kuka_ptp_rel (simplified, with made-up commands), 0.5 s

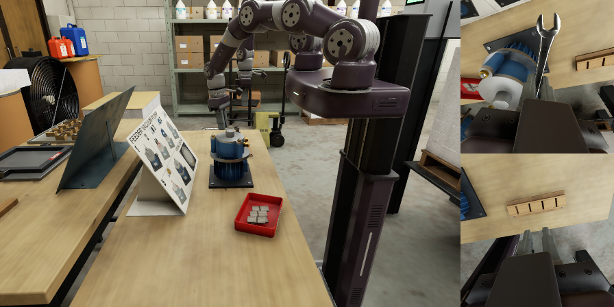R joints 46 36 13 125 2 6 -48, 272 -406 230, 1 0 -100, 1 -100 0, 20. L joints -48 65 10 61 4 51 19, 376 -181 189, -14 8 -99, -45 -89 -1, 12. Torso joints 890. Base. Camera 373 894 534, -2 -92 -40, -100 3 -1

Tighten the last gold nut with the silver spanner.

R: PTP_REL {A1 0.02, A2 -0.01, A3 0.00, A4 0.01, A5 0.03, A6 0.01, A7 -0.05}
L: PTP_REL {A1 -0.59, A2 0.78, A3 0.25, A4 -0.34, A5 -0.13, A6 -0.40, A7 -1.70}
L: GRIP(0.4)
